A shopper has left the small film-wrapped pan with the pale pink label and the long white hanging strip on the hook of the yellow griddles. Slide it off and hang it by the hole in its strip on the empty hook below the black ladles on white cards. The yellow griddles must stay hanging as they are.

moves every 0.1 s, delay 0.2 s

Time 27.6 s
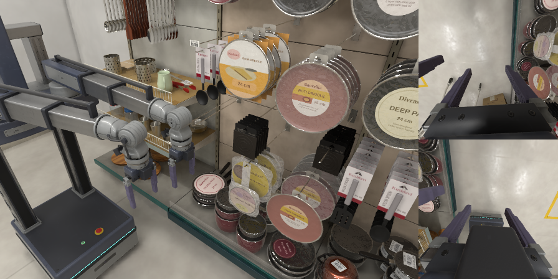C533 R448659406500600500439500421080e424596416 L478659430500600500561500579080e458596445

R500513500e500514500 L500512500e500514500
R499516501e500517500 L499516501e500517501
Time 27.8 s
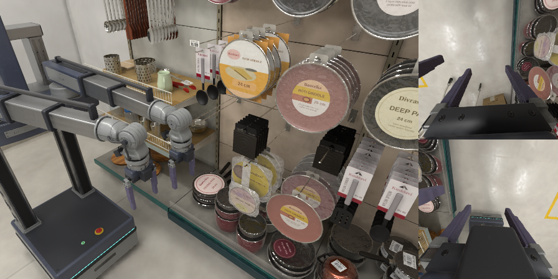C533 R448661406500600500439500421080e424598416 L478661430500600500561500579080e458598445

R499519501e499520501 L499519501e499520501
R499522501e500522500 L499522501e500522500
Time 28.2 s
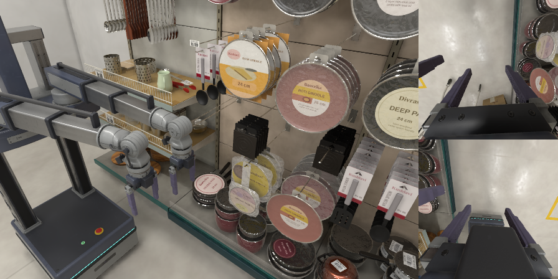C533 R448669406500600500439500421080e424606416 L478669430500600500561500579080e458606445

R499528500e500523500 L499528500e500523500
R499528500e499523500 L499528500e499523500
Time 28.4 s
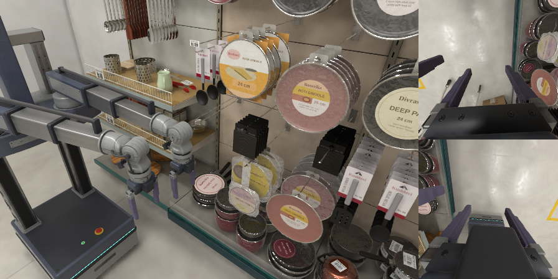C533 R448675406500600500439500421080e424611416 L478675430500600500561500579080e458611445

R499528500e500523500 L499528500e500523500
R499529500e500523500 L499529500e500523500
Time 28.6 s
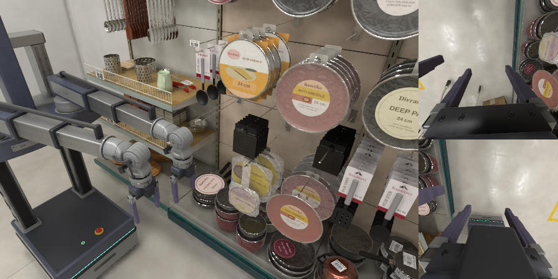C533 R448679406500600500439500421080e424616416 L478679430500600500561500579080e458616445

R499528500e500523500 L499528500e500523500
R499528500e500523500 L499528500e500523500
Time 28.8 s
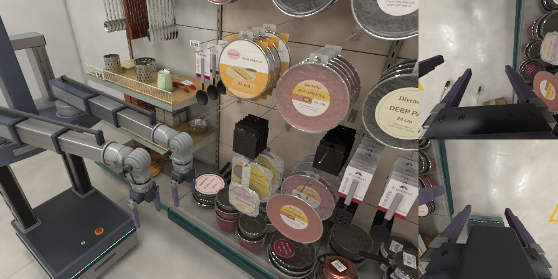C533 R448685406500600500439500421080e424621416 L478685430500600500561500579080e458621445

R500528500e500523500 L500528500e500523500
R500528501e500523500 L500528501e500523500
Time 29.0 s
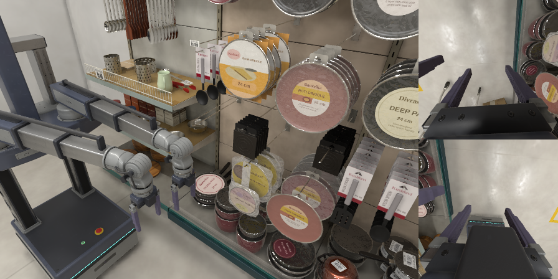C533 R448689406500600500439500421080e424626416 L478689430500600500561500579080e458626445

R500528501e500523500 L500528501e500523501
R499528501e500523500 L499528501e500523500
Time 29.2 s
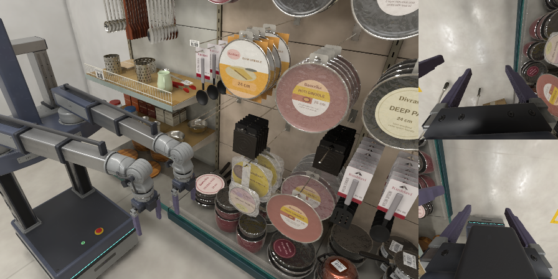C533 R448694406500600500439500421080e424631416 L478694430500600500561500579080e458631445

R499529500e500523500 L499529500e500523500
R499529500e500523500 L499529500e500523500
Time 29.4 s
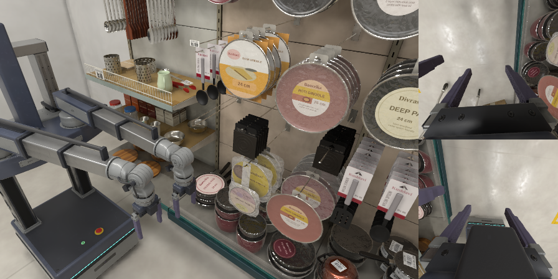C533 R448699406500600500439500421080e424636416 L478699430500600500561500579080e458636445

R500529500e500523500 L499529500e500523500
R500528500e500523500 L499528500e500523500
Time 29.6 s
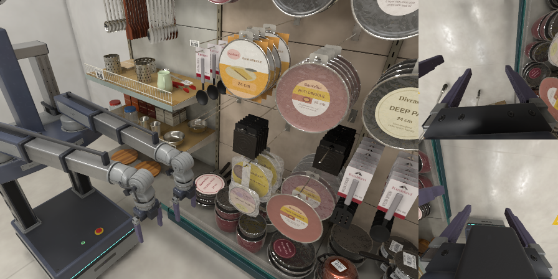C533 R448704406500600500439500421080e424641416 L478704430500600500561500579080e458641445

R499528500e500523500 L500528500e500523500
R499528500e499523500 L500528500e500523500
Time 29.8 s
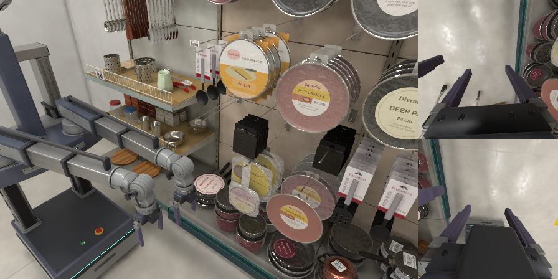C533 R448711406500600500439500421080e424646416 L478711430500600500561500579080e458646445

R499529500e500523500 L500529500e500523500
R500529500e500523500 L499529500e500523500
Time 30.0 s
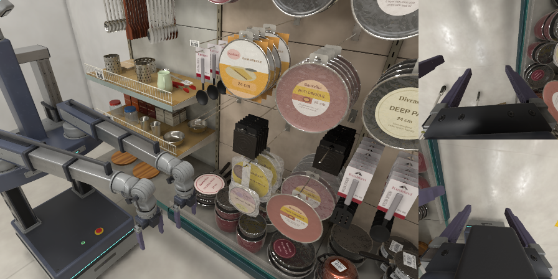C533 R448714406500600500439500421080e424651416 L478714430500600500561500579080e458651445

R500529500e500523500 L499529500e500523500
R499529500e500523500 L499529500e500523500
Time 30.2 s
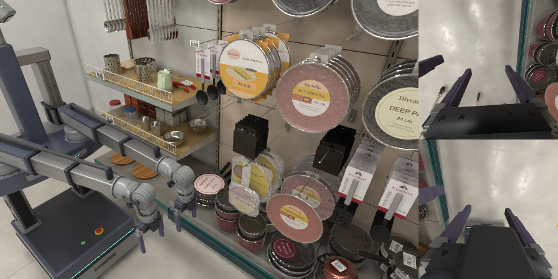C533 R448719406500600500439500421080e424656416 L478719430500600500561500579080e458656445

R499528501e499523500 L500528500e500523500
R499529501e500523500 L500529500e500523500
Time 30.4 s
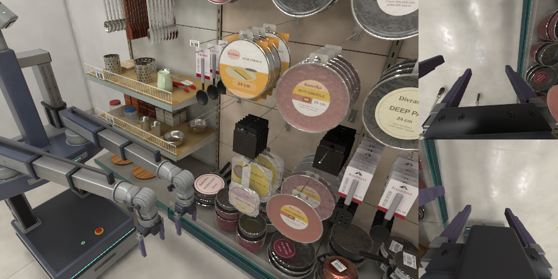C533 R448725406500600500439500421080e424661416 L478726430500600500561500579080e458661445

R500528500e500523500 L500528501e500523500
R500528500e500523500 L499528501e500523501
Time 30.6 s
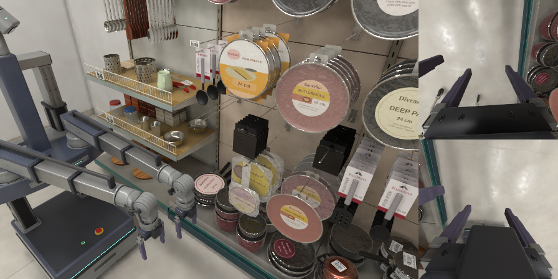C533 R448729406500600500439500421080e424666416 L478729430500600500561500579080e458666445

R500528500e500523500 L499528500e499523500
R499528500e500523500 L499528500e500523500
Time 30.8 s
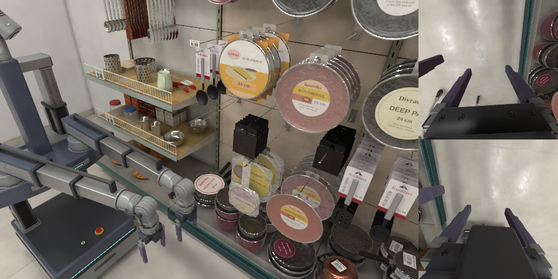C533 R448735406500600500439500421080e424671416 L478736430500600500561500579080e458671445

R499529500e500523500 L500528500e500523500
R499529500e500523500 L500529500e500523500
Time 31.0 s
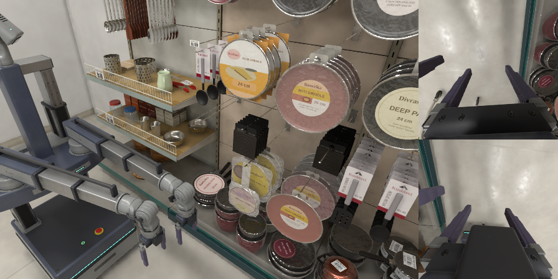C533 R448740406500600500439500421080e424676416 L478741430500600500561500579080e458676445

R500528500e500523500 L500528500e500523500
R500528500e500523500 L499527500e500523500
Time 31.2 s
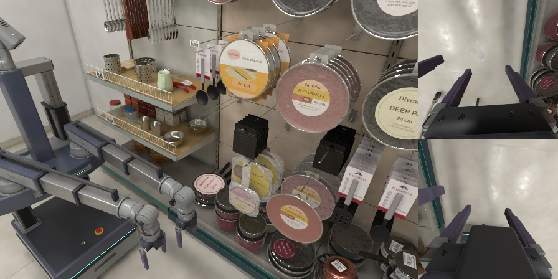C533 R447745406500600500439500421080e424681416 L478746430500600500561500579080e458681445

R500525500e500523500 L499525500e499523500
R499522501e500523500 L499522500e500523500
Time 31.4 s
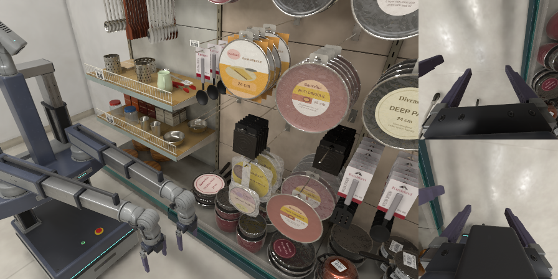C533 R448749406500600500439500421080e424686416 L478749430500600500561500579080e458686445

R499517501e500518500 L500517500e500518500
R500511500e500513500 L500511501e500513500
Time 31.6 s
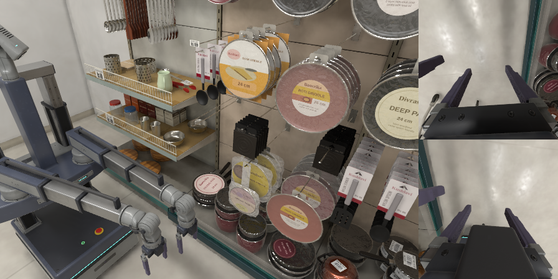C533 R448754406500600500439500421080e424691416 L478754430500600500561500579080e458691445

R500506500e500507500 L500506501e500507500
hold
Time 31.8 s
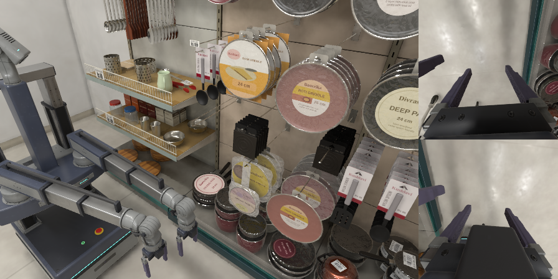C533 R448757406500600500439500421080e424694416 L478757430500600500561500579080e458694445

hold
hold
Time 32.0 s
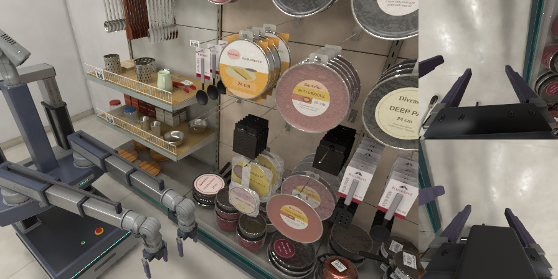C533 R448758406500600500439500421080e424695416 L478758430500600500561500579080e458695445

L505499506502504498500
L510499513505508496500
L516498520508512495500
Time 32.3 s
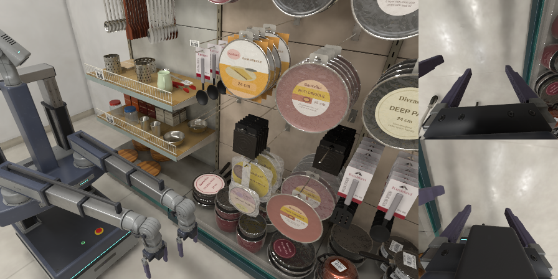C533 R448758406500600500439500421080e424695416 L478758430500600500562500579080e458695445

L520497524510515494500
L523495526511516494500
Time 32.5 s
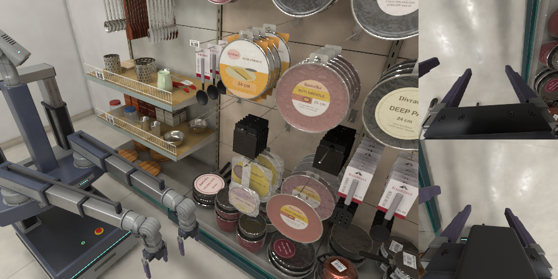C533 R448758406500600500439500421080e424695416 L481758433503600504567494574080e459695446

L523494527512516494500
L524493528512515495500
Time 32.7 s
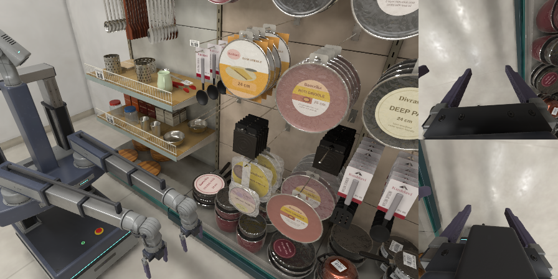C533 R448758406500600500439500421080e424695416 L485757439508599511575486565080e460695447

L524491529513515495500
L525490528513515496500
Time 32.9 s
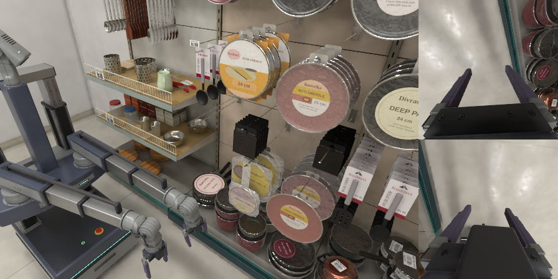C533 R448758406500600500439500421080e424695416 L490756444514597518581478555080e461695448

L525489528514515496500
L525488528514515497500
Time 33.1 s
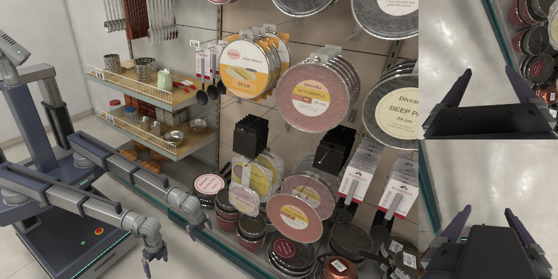C533 R448758406500600500439500421080e424695416 L495755450519595525585471543080e463695449

L524487528514514497500
L525486528515514498500
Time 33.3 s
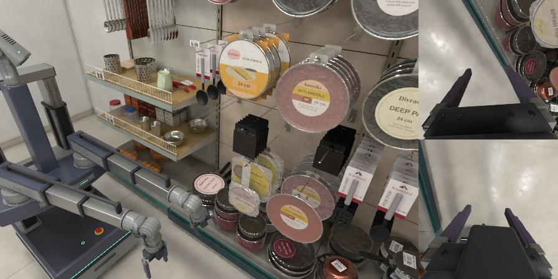C533 R448758406500600500439500421080e424695416 L502752458526591533589465527080e465695451

L525484528515514498500
L524483527516513498500
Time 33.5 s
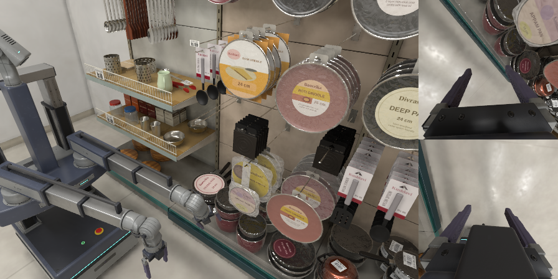C533 R448758406500600500439500421080e424695416 L507750464530587540591462514080e467695453

L524482527516513499500
L524481526516513500500
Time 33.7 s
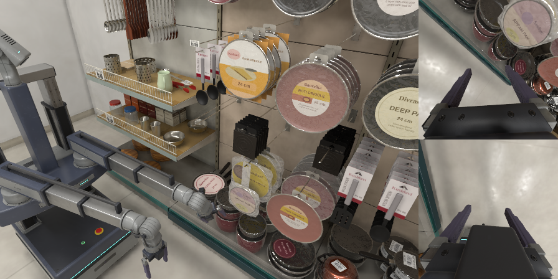C533 R448758406500600500439500421080e424695416 L511747468534583544592460504080e469695454

L524480526517512500500
L523479525517511500500
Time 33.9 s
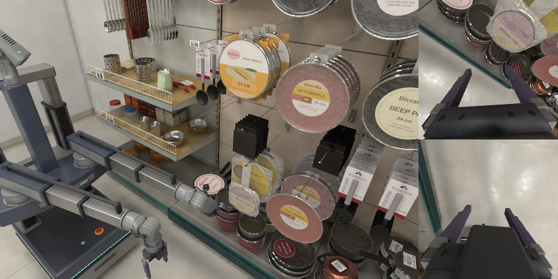C533 R448758406500600500439500421080e424695416 L516744473539578550591460491080e471695456

L522478525517511501500
L521478524518511502500
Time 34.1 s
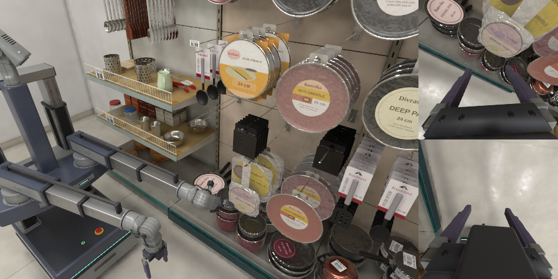C533 R448758406500600500439500421080e424695416 L522739480544570557590463476080e473695457

L521477522518510502500
L520476521518509502500
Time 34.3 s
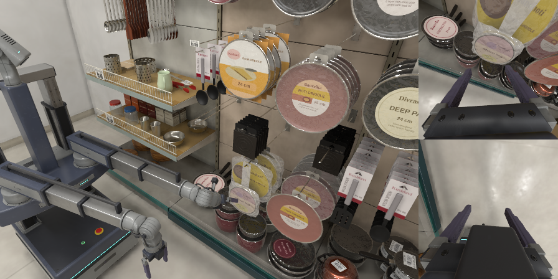C533 R448758406500600500439500421080e424695416 L526736484546565560589467467080e475695459

L519475521518509502500
L518474520519508502500
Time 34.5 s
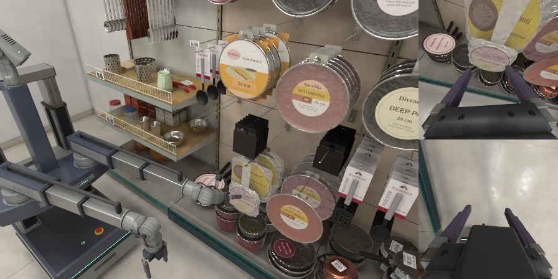C533 R448758406500600500439500421080e424695416 L530732488550558565586474457080e478695461

L517474518518507502500
L514477515516506502500
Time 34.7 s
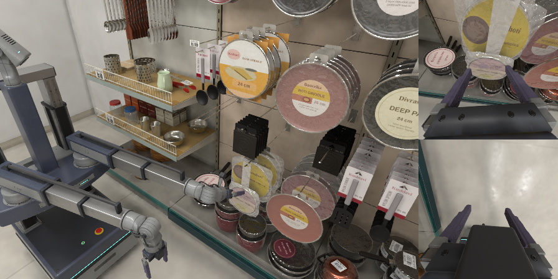C533 R448758406500600500439500421080e424695416 L535726494553548569583484447080e480695462

L512480513514505502500
L509485510510503502500
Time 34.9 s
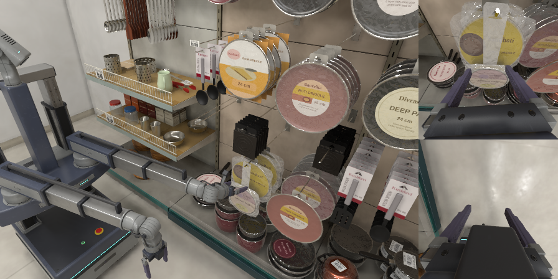C533 R448758406500600500439500421080e424695416 L538722496555543572582490443080e481695464

L507489507507502501500
hold
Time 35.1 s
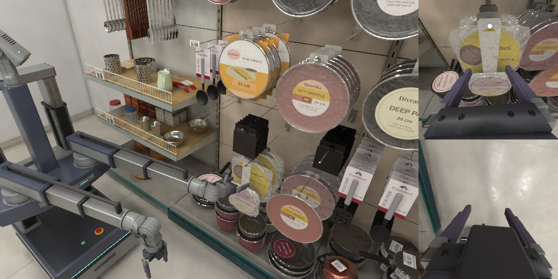C533 R448758406500600500439500421080e424695416 L540719499557537573580497440080e483695465

L501496502
hold
